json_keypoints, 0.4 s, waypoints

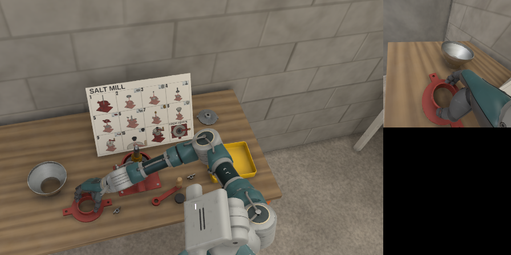R 566 117 788, -13 34 -93, 94 35 0, 64, tips 15 8 125, 24 87 125, 6 87 125, -10 43 56, -22 42 50. Base. Camera -87 302 2153, 42 -43 -80, -61 -78 10
{"arm": {"points": [581.6, 75.7, 900.3, 527.1, 101.7, 788.4, 605.7, 131.3, 788.5], "thumb": [15.3, 8.2, 124.6], "index": [24.1, 87.3, 125.4], "middle": [5.7, 87.1, 124.9], "ring": [-9.8, 42.9, 56.0], "little": [-21.8, 41.8, 50.5]}, "base": [0.0, 0.0, 0.000]}

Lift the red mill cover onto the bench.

{"arm": {"points": [581.1, 75.2, 898.0, 525.6, 100.7, 786.0, 606.4, 131.1, 786.1], "thumb": [15.4, 6.5, 124.6], "index": [24.0, 88.8, 125.4], "middle": [5.8, 88.6, 125.1], "ring": [-9.9, 43.1, 56.0], "little": [-21.5, 41.8, 50.4]}, "base": [0.1, -0.2, 0.000]}
